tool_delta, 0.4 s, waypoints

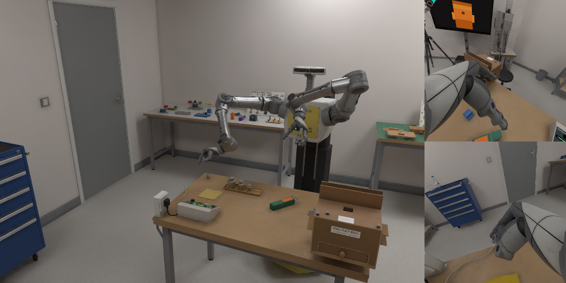R -91 768 1867, -62 64 -45, -61 -2 80, 0, tips 23 48 86, 19 51 134, 6 47 80, -11 44 71. L 418 540 1621, -59 74 -31, -46 0 89, 104, tips 9 11 133, 25 -109 136, 6 -112 135, -12 -114 132. Base. Camera 962, 0 32 95, 100 1 0

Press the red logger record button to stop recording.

R500514488498500505500t500501501i500500501m500500500r500500500 Lt500499500i500496499m500500500r500500500 B500500500
